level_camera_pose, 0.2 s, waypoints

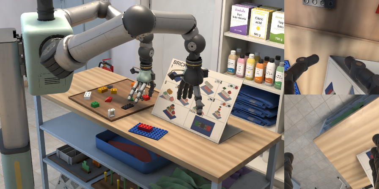R 192 692 1534, 0 100 0, -28 0 96, 126, tips 0 -75 145, 23 74 147, 0 74 147, -23 74 147. L 25 884 2041, 1 100 1, 66 -1 75, 42, tips 0 31 145, 23 -101 130, 0 -29 146, -23 -101 130. Base. Camera 1835, 0 39 92, 100 -1 0
R548673633500600500472500596126t500500500i500500500m500500500r500500500 L506721760501600501566499575042t500500500i500500500m500500500r500500500 B500500500

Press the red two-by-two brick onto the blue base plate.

R548673634500600500472500596126 L506720774501600501569499572042t500499500i500499500r500499500
